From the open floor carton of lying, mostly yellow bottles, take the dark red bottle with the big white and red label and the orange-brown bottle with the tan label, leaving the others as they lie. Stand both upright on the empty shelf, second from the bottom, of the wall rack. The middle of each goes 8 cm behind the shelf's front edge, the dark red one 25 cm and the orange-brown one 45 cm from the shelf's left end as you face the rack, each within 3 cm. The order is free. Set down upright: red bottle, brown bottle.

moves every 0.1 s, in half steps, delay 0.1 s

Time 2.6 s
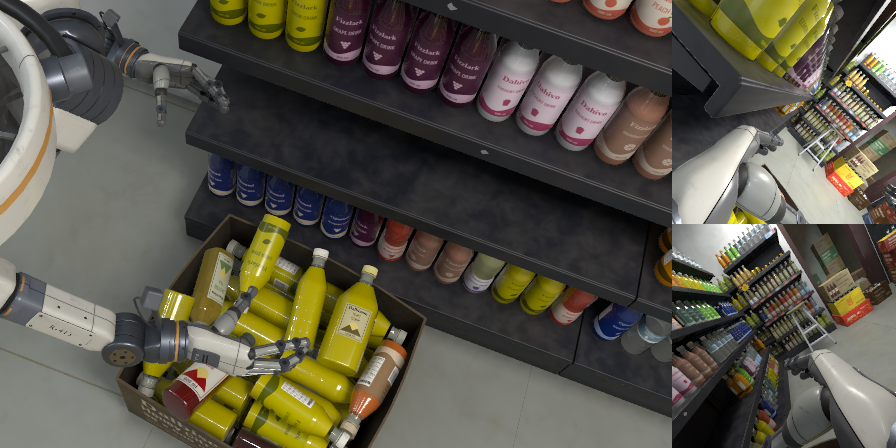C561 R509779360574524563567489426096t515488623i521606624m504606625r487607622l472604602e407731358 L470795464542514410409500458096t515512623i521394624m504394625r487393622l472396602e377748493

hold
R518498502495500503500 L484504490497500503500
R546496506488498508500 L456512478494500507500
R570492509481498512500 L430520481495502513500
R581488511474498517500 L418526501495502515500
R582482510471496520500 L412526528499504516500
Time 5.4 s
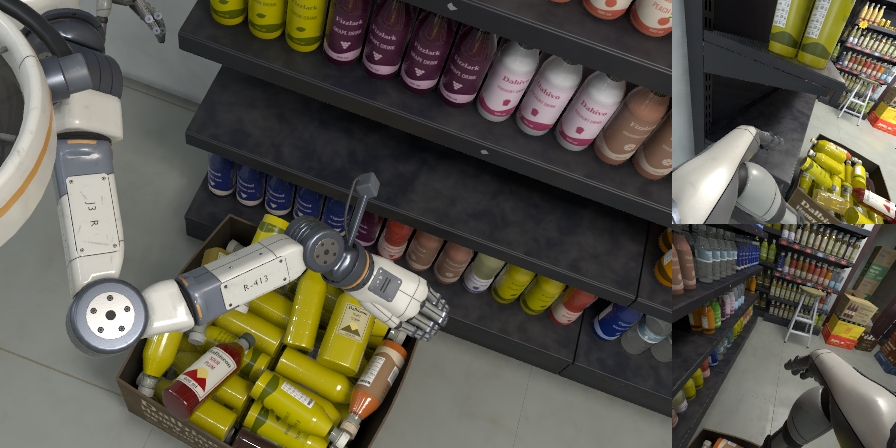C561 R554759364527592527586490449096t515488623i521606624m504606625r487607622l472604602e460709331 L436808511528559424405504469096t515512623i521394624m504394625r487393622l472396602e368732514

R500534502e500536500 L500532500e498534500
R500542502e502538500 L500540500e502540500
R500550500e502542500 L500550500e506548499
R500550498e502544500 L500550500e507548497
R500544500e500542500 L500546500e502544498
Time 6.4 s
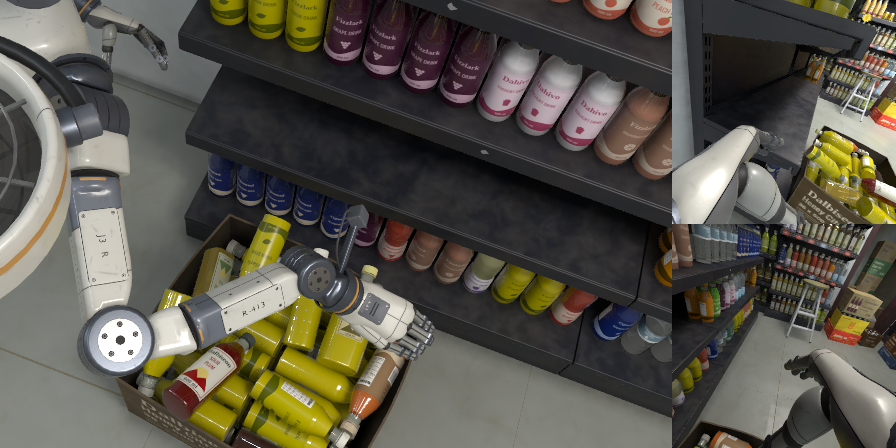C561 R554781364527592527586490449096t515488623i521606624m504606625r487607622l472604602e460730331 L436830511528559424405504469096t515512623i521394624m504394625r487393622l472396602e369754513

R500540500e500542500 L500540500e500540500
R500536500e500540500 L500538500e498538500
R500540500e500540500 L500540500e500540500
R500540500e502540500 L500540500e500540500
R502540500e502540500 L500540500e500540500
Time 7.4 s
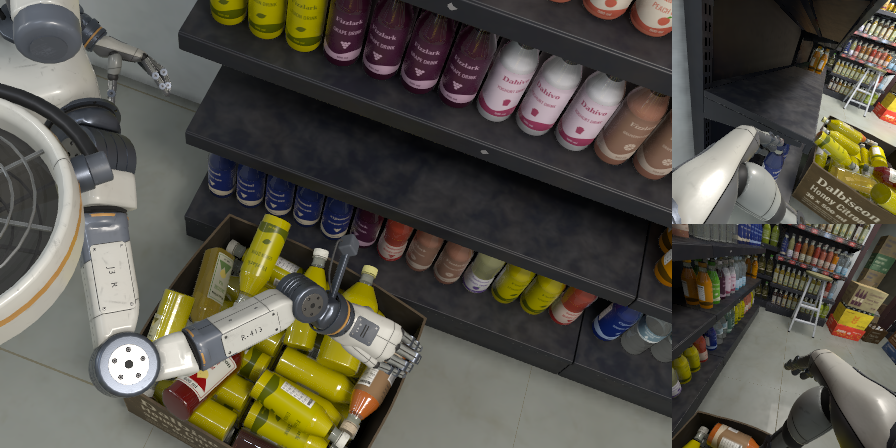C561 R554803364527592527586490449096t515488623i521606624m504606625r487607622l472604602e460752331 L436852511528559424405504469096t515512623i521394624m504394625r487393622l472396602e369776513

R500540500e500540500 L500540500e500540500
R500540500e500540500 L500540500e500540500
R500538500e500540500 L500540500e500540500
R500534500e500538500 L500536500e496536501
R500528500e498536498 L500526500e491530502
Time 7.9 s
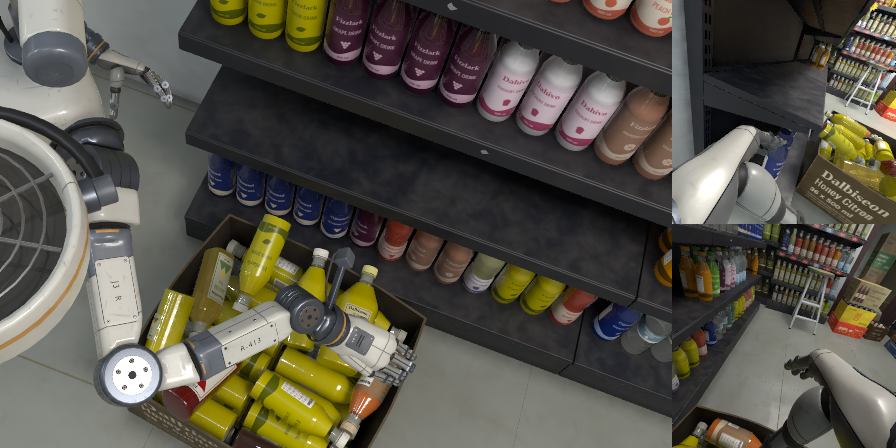C561 R554814364527592527586490449096t515488623i521606624m504606625r487607622l472604602e460763331 L436863511528559424405504469096t515512623i521394624m504394625r487393622l472396602e369787513

R500516500e500524500 L500516502e493518503
hold
R500502500
hold
R500502500
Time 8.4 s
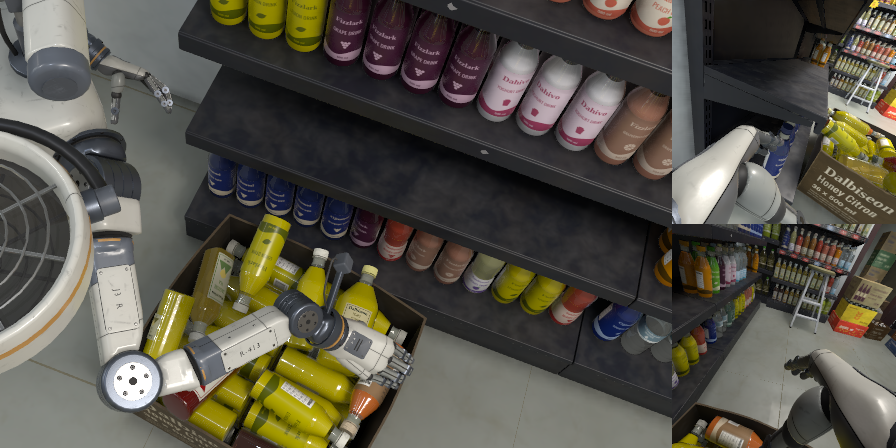C561 R554818364527592527586490449096t515488623i521606624m504606625r487607622l472604602e460769331 L436867511528559424405504469096t515512623i521394624m504394625r487393622l472396602e368791514

hold
R500502500
R500506500 L500506500
R500514500e500514500 L500514500e500514500
R500524500e500526500 L500524498e498526500
R500534500e500536500 L500532500e498534502
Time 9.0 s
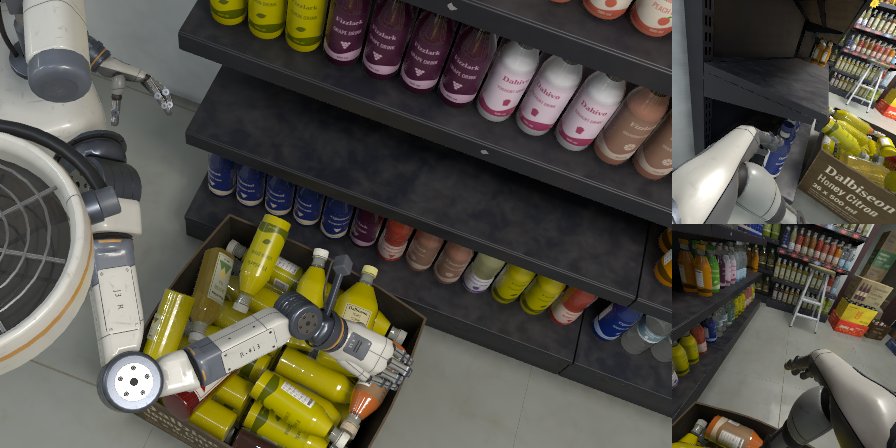C561 R554820364527592527586490449096t515488623i521606624m504606625r487607622l472604602e460770331 L436869511528559424405504469096t515512623i521394624m504394625r487393622l472396602e368793513

R500542500e500540500 L500540500e500540500
R500550500e500544500 L500550500e504548499
R500554500e500546500 L500554500e507552497
R500548500e500544500 L500550500e505548497
R500544500e500542500 L500546500e502544498
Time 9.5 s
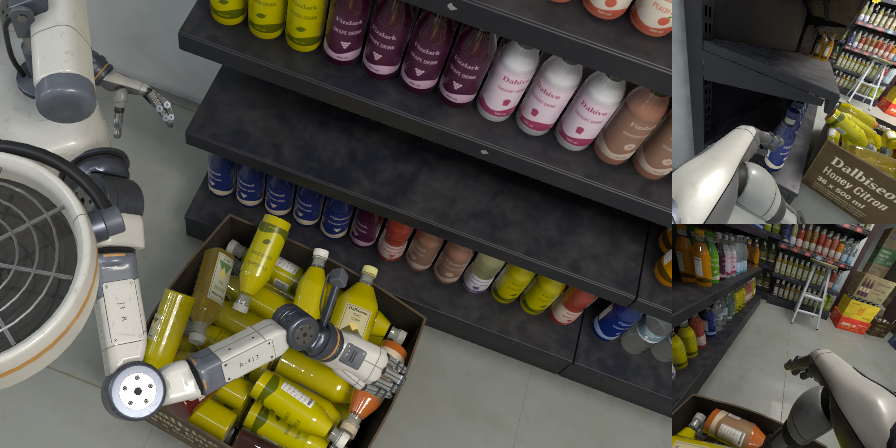C561 R554833364527592527586490449096t515488623i521606624m504606625r487607622l472604602e460781331 L436881511528559424405504469096t515512623i521394624m504394625r487393622l472396602e369804513

R500542500e500542500 L500542500e500542500
R500540500e500542500 L500538500e498540502
R500540500e500542500 L500540500e498540502
R500542500e500542500 L500544500e500542500
R500540500e500542500 L500542500e500542500
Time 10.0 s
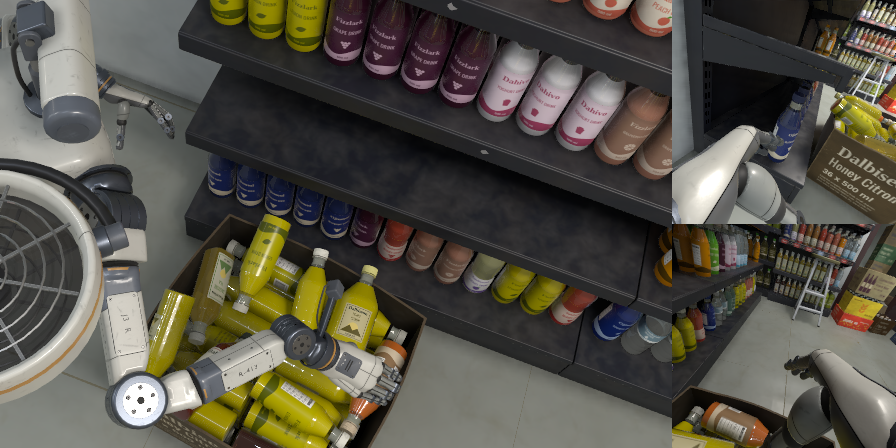C561 R554844364527592527586490449096t515488623i521606624m504606625r487607622l472604602e460792331 L436893511528559424405504469096t515512623i521394624m504394625r487393622l472396602e369816513

R500542500e500542500 L500540500e500542500
R500544500e500542500 L500542502e500542500
R500544500e500542500 L500544500e502544500
R500540500e500542500 L500540500e500540500
R500538500e500540500 L500540500e500540500
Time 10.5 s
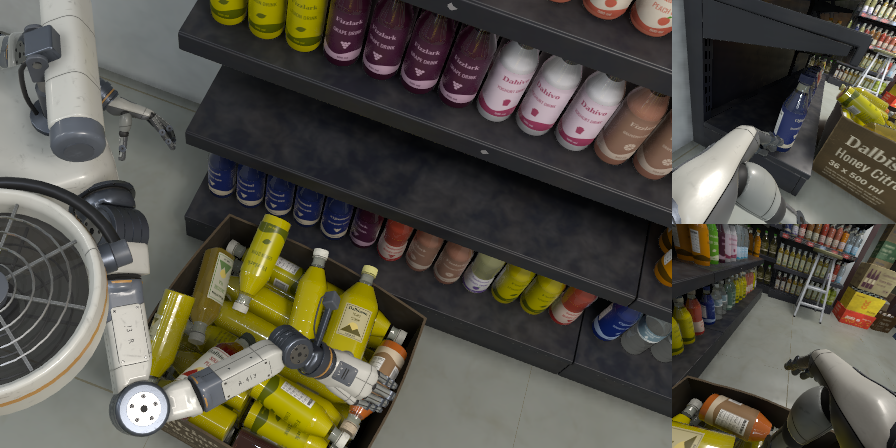C561 R554856364527592527586490449096t515488623i521606624m504606625r487607622l472604602e460804331 L436904511528559424405504469096t515512623i521394624m504394625r487393622l472396602e369828513

R500540500e500540500 L500540500e500540500
R500540500e500540500 L500540500e500540500
R500540500e500540500 L500540500e500540500
R500540500e500540500 L500540500e500540500
R500540500e500540500 L500540500e500540500
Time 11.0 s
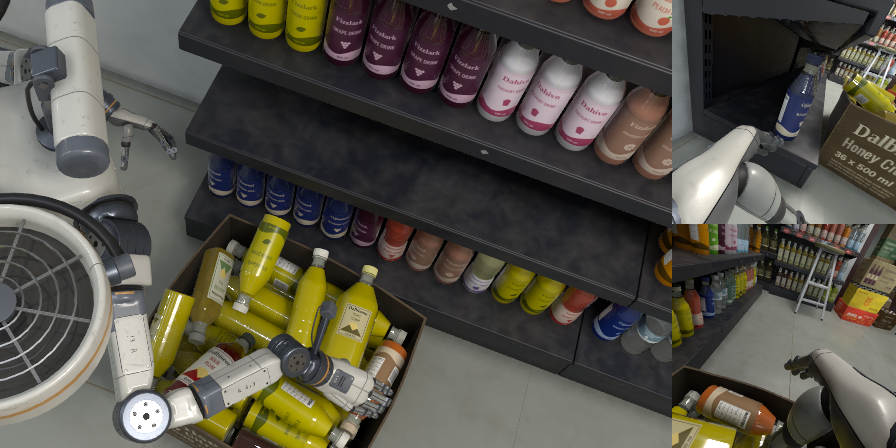C561 R554867364527592527586490449096t515488623i521606624m504606625r487607622l472604602e460815331 L436915511528559424405504469096t515512623i521394624m504394625r487393622l472396602e369839513

R500538500e500540500 L500538500e498538500
R500536500e500540500 L500536500e498538502
R500532500e500538500 L500532500e493534503
R500524500e498532500 L500524500e493526503
R500514500e500520500 L500514500e496516501
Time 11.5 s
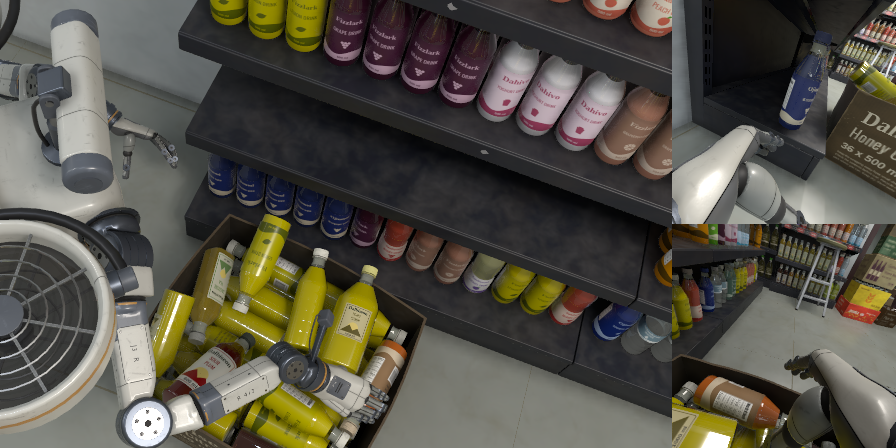C561 R554876364527592527586490449096t515488623i521606624m504606625r487607622l472604602e460825331 L436925511528559424405504469096t515512623i521394624m504394625r487393622l472396602e369849513

Le500506500
hold
hold
hold
hold
R504524499495502503500t500509501i500491501m500491500r500491500l500493504
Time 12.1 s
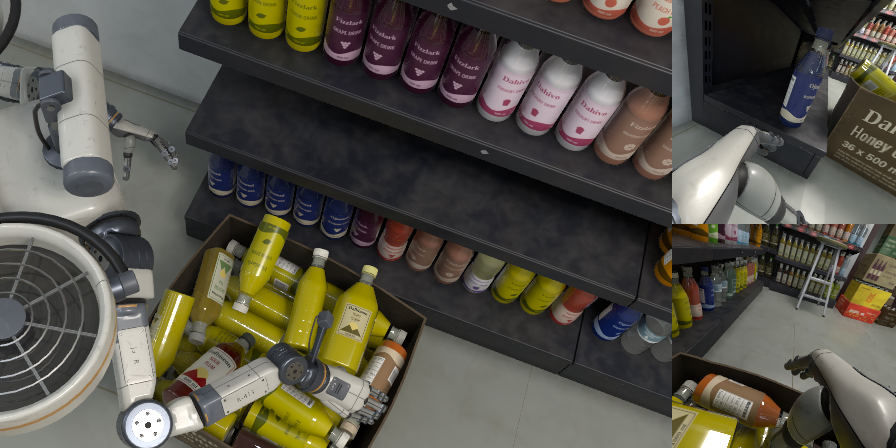C561 R554877364527592527586490449096t515488623i521606624m504606625r487607622l472604602e460828331 L436926511528559424405504469096t515512623i521394624m504394625r487393622l472396602e368851513

R506546499493504505500t500512501i500488501m500488500r500488500l500491505
R508554500493504505500t500514501i500487500m500488500r500488500l501491504
R510552500493502503500t500505501i500498500m500499500r500494500
R512548501493502503500t501520500i500490501m500494500r500495500l500496502e531498509
R510546502t500506500i500495500m500498500e524508511
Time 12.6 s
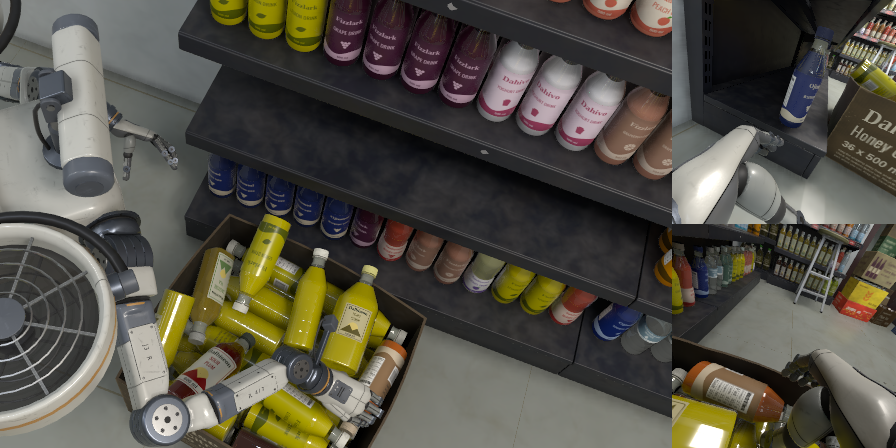C561 R556890364524595521585490448076t515503625i521593626m504595625r488593622l473594607e466827333 L436926511528559424405504469096t515512623i521394624m504394625r487393622l472396602e368851513

R509542504t501521498i500487500m500493500e514524513
R509540506t499492499i500503499m500498500
R510536510
R512532513
R511528515t500495500
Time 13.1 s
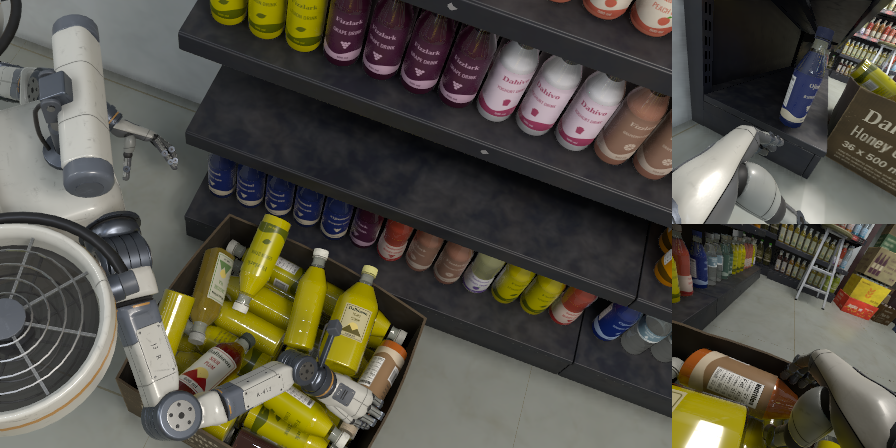C561 R558900366524595520585490448066t515507624i521588625m504589625r488590622l472591608e470834337 L436926511528559424405504469096t515512623i521394624m504394625r487393622l472396602e368851513

R508526518
R508522520
R508522520
R508520518i500499501
R507514516m501498500
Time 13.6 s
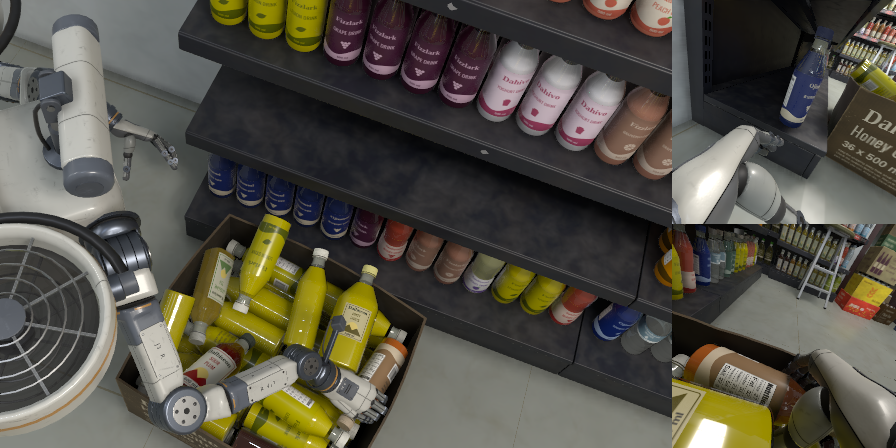C561 R561906371524595520584489447071t515504624i521591625m504590625r488590622l472591608e471842342 L436926511528559424405504469096t515512623i521394624m504394625r487393622l472396602e368851513

R504508509
Ri500498500
Ri500498500
Rt500505500i500501500r500495500l500494501
Rm500500499
Ri500501500m499500500r500495500l500495500
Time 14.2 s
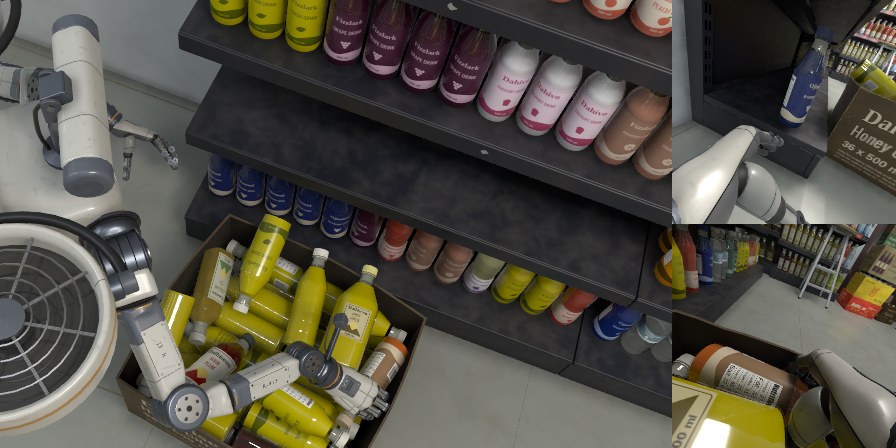C561 R562907372524595520585490448069t515506624i521591626m504589625r488588622l472587609e472844344 L436926511528559424405504469096t515512623i521394624m504394625r487393622l472396602e368851513

Rt499505500i500501500m499500500r500501500l500496500
Rt499505500m500500501l500496500
Rt499505500l500495500
Rt500504500i500501500
Rt500504500l500501500
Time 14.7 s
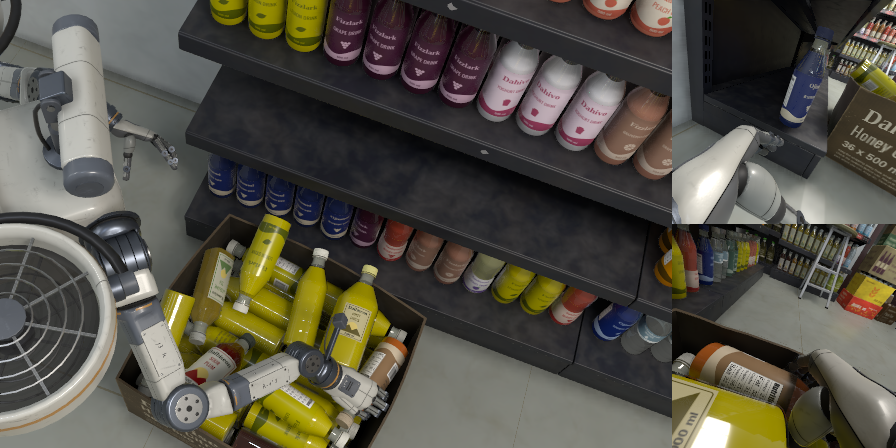C561 R562907372524595520585489448064t515512624i521592626m504590626r487588622l472580609e472845344 L436926511528559424405504469096t515512623i521394624m504394625r487393622l472396602e368851513

Rt500506499i500497500m500498499r500499500l500508500
Rt501524496i500487500m500493499r500497500
Rt503539489i499478499m500488498r500495500
Rt504543486i499476499m500486498r500493500l501499500
Rt504543484i499473497m500483497l501497501
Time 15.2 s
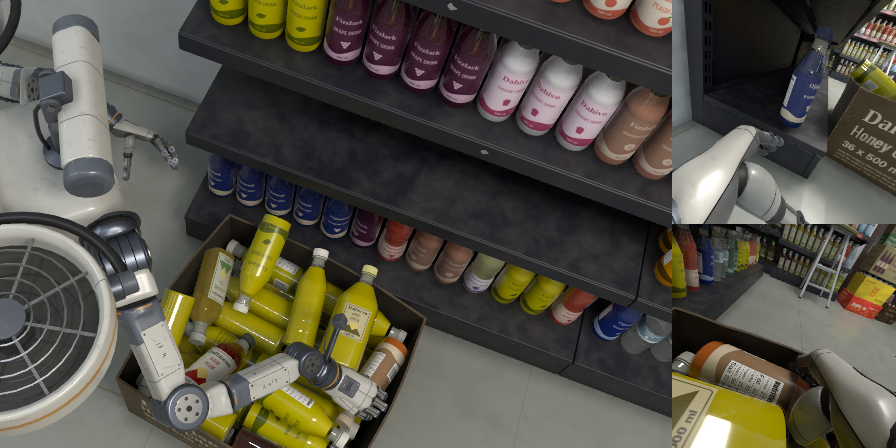C561 R562908372524595520585490448057t515517624i521590626m504589625r487587622l472588609e472845344 L436926511528559424405504469096t515512623i521394624m504394625r487393622l472396602e368851513

Rt504543484i500472497m501482497
Rr501493499l500499500
hold
hold
hold
